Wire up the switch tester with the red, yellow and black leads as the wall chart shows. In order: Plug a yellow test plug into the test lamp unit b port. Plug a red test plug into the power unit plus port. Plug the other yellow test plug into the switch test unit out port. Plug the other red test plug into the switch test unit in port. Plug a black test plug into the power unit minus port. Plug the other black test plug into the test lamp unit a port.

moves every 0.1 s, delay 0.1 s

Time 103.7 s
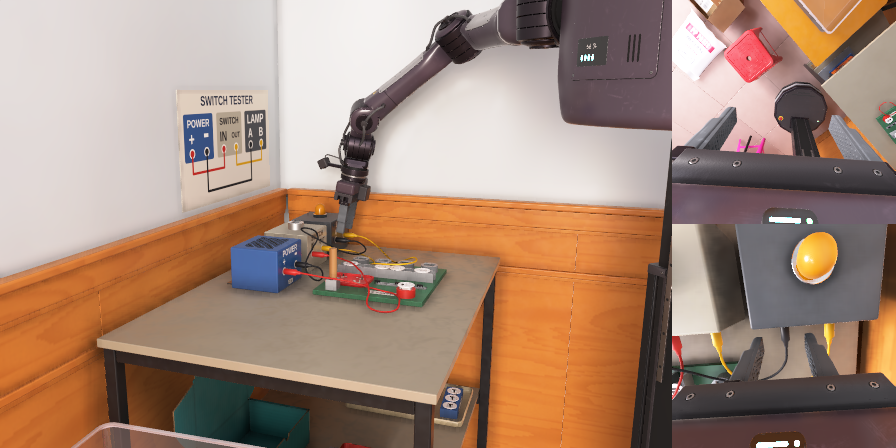C512 R505582639483598506533500594050e574470610 L534476400500600500464500593110e612405396

R518459479
R519465472
R521471468
R519478471
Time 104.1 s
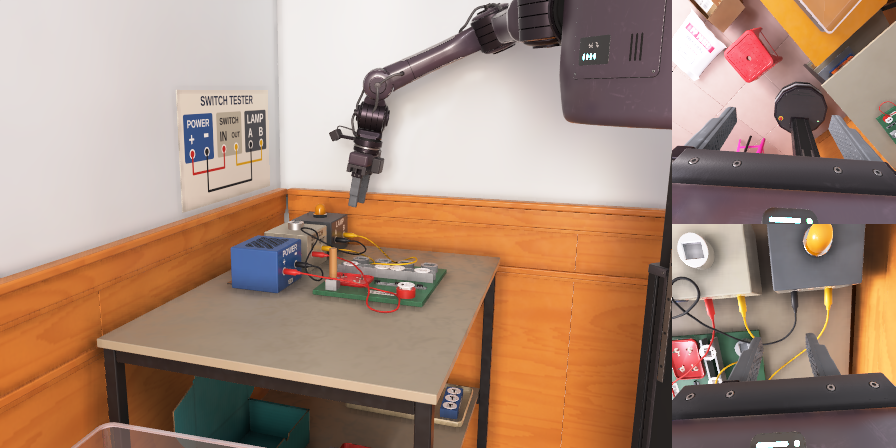C512 R512567630483598506533500594050e588467612 L535476400500600500464500593110e612406396

R514485478
R509491486
hold
hold
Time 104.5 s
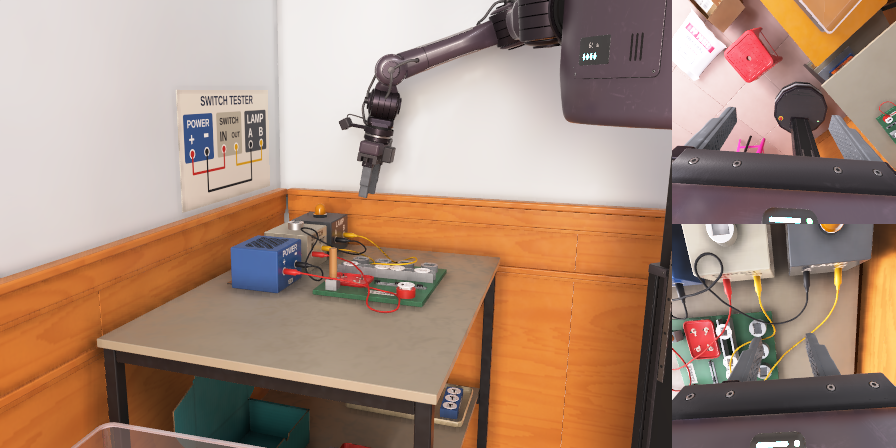C512 R517561623483598506533500594050e597465612 L535476400500600500464500593110e612406396

R501500499
hold
hold
hold
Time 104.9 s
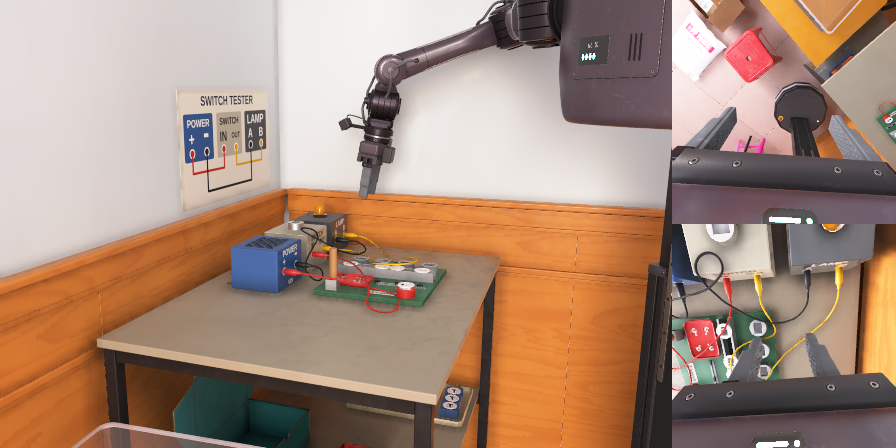C512 R517562622483598506533500594050e597465612 L534476400500600500464500593110e612406396

hold
hold
hold
hold
